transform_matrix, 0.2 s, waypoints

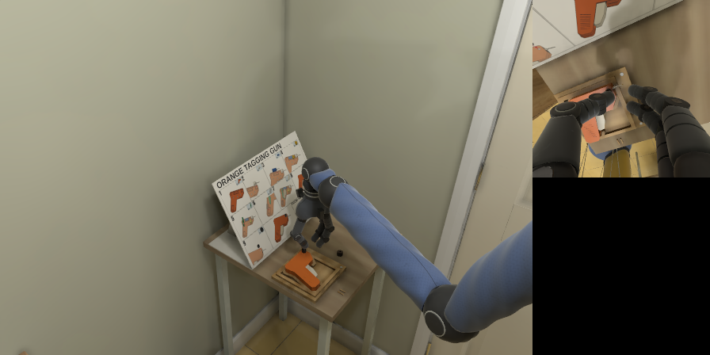R 636 -706 70, 0 0 -100, -68 -73 0, 20, tips 0 -23 177, 15 20 178, -15 20 178. Base. Camera 372 378 1056, 30 -78 -56, -94 -35 -1
matrix: 0.730 -0.684 -0.002 0.636 -0.684 -0.730 0.003 -0.706 -0.003 -0.001 -1.000 0.070; gripper: 0.020; thumb: 0.000 -0.023 0.177; index: 0.015 0.020 0.178; middle: -0.015 0.020 0.178
base: 0.000 0.000 0.000

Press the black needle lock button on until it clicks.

matrix: 0.730 -0.684 -0.002 0.636 -0.684 -0.730 0.003 -0.706 -0.003 -0.001 -1.000 0.067; gripper: 0.021; thumb: 0.000 -0.023 0.176; index: 0.015 0.021 0.178
